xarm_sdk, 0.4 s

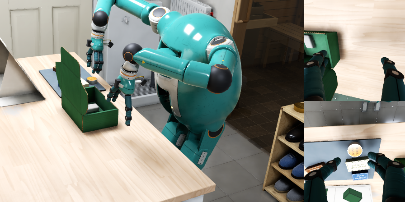R 354 -293 86, 15 1 -99, -1 100 1, 65, tips 0 -42 146, 12 40 146, -12 40 146. L 460 220 133, 10 -16 -98, 1 99 -16, 126, tips 0 75 145, 12 -74 147, -12 -74 146. Base. Camera 1115 1517 900, -47 -77 -44, -87 49 7
right.set_servo_cartesian([354.3, -292.7, 86.4, 179.5, 8.9, -179.4])
right.set_gripper_position(440)
right.move_thumb(0.0, -42.1, 145.5)
right.move_index(11.5, 40.2, 146.5)
right.move_middle(-11.5, 40.4, 146.5)
left.set_servo_cartesian([460.3, 219.8, 133.3, -170.7, 5.6, -179.9])
left.set_gripper_position(850)
left.move_thumb(0.0, 75.2, 145.4)
left.move_index(11.5, -73.8, 146.6)
left.move_middle(-11.5, -73.6, 146.5)
base.move(0.0, 0.0, 0.0)

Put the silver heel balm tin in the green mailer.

right.set_servo_cartesian([357.5, -291.0, 47.5, 179.6, 8.9, -179.5])
right.set_gripper_position(444)
right.move_thumb(0.0, -42.4, 145.5)
right.move_index(11.5, 40.1, 146.4)
right.move_middle(-11.5, 41.2, 146.5)
left.set_servo_cartesian([459.9, 219.2, 133.6, -170.7, 5.6, -179.9])
left.move_thumb(0.0, 74.9, 145.1)
left.move_index(11.5, -74.1, 146.5)
left.move_middle(-11.5, -74.0, 146.3)
base.move(0.0, -0.1, 0.0)
